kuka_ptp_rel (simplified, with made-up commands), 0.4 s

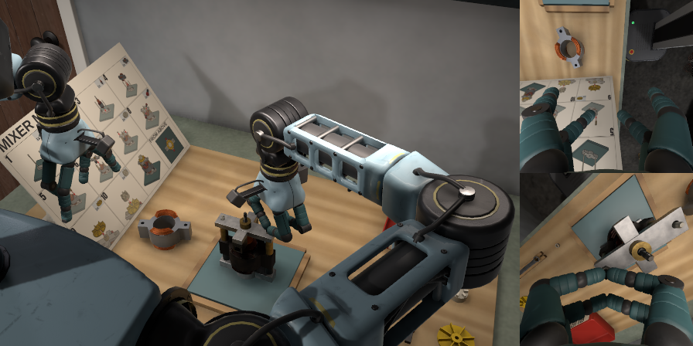R joints 94 40 -98 102 -88 84 -170, 468 -136 145, 0 1 -100, 62 79 0, 0, tips 19 -9 108, 19 8 109, -19 6 107, -19 -5 107. L joints 103 59 -94 123 -81 92 -119, 392 194 211, 0 -1 -100, -100 6 0, 112, tips 19 64 132, 19 -71 129, -19 -24 131, -19 24 131. Torso joints 754. Base. Camera -116 -324 780, 72 27 -64, 34 -94 -1

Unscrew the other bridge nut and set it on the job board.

R: PTP_REL {A1 1.97, A2 1.67, A3 -1.83, A4 2.64, A5 0.81, A6 -0.68, A7 30.64}
R: GRIP(7.3)
R: SET_thumb({thumb_x 0.0, thumb_y -9.6, thumb_z 4.4})
R: SET_index({index_x 0.0, index_y 13.6, index_z 6.9})
R: SET_middle({middle_x 0.0, middle_y 11.4, middle_z 5.5})
R: SET_ring({ring_x 0.0, ring_y -11.3, ring_z 5.5})
L: PTP_REL {A1 0.25, A2 -0.01, A3 0.20, A4 0.00, A5 0.32, A6 0.27, A7 0.04}
SET_torso({t1 -2.3})
